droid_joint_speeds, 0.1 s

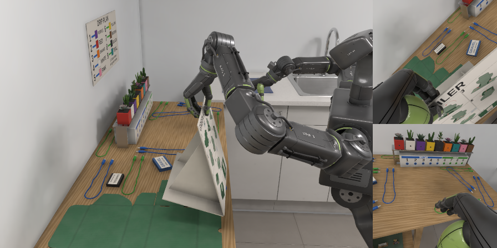R joints -3 99 15 127 -97 55 -111, 430 -299 199, 11 41 -90, 96 -27 0, 96, tips 15 -12 123, 21 106 124, 4 106 125, -13 107 122, -28 104 102. L joints 123 45 -85 91 99 -103 58, 457 211 347, -26 -10 -96, -95 -14 28, 0, tips 16 -41 124, 23 -54 124, 5 -53 124, -12 -51 121, -27 -52 109. Torso joints 433. Base. Camera 105 1156 764, 36 -84 -41, -92 -40 -1

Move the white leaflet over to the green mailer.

[0.00, 0.01, 0.00, 0.00, 0.01, 0.00, 0.00, 0.00, 0.000, 0.000, 0.000, 0.000, 0.000, 0.000, 0.000, 0.000, 0.000, 0.000, 0.000, 0.000, 0.000, 0.000, 0.000, 0.08, 0.42, -0.08, -0.05, -0.07, -0.07, -0.42, 1.00, 0.000, 0.000, 0.000, 0.000, 0.000, 0.000, 0.000, 0.000, 0.000, 0.000, 0.000, 0.000, 0.000, 0.000, 0.000, -0.003, 0.000, 0.000, 0.00]
